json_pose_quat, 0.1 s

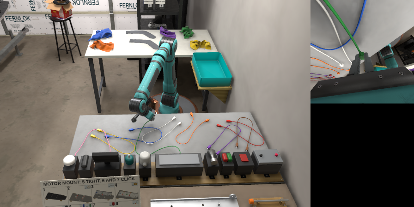R 604 -112 56, -43 34 -84, -63 -78 0, 13. Camera 1807 1 1209, -76 -6 -65, -9 100 1
{"arm": {"position": [0.604, -0.112, 0.056], "rotation": [0.095, -0.903, 0.319, 0.271], "gripper": 0.013}}

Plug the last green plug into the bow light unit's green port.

{"arm": {"position": [0.625, -0.066, 0.087], "rotation": [0.130, -0.858, 0.418, 0.267], "gripper": 0.000}}
